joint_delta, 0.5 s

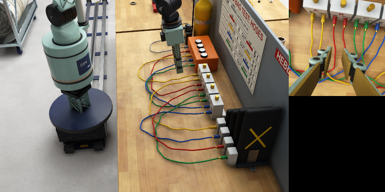R joints 8 35 93 8 45 -49, 871 -88 982, 13 8 -99, 58 -82 1, 28. Torso joints 34. Base. Camera 1419 -1261 1895, -41 64 -65, 86 51 -4

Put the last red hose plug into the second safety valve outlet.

R512469520496525492500
